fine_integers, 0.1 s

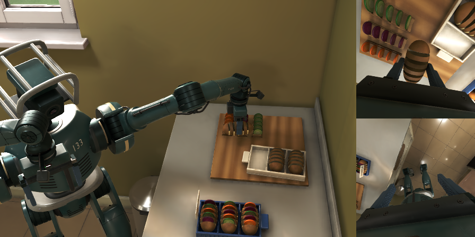R 348 -58 377, 0 0 -100, 0 -100 0, 110. L 145 677 108, -2 0 -100, 87 -49 -2, 58. Base. Camera 1137 -95 1136, -70 36 -62, 50 86 -7
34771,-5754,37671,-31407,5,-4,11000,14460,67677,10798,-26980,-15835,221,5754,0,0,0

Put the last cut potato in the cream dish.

34757,-5734,37677,-31406,4,-5,11000,16220,67754,11288,-25297,-18429,209,4861,-25,-7,1
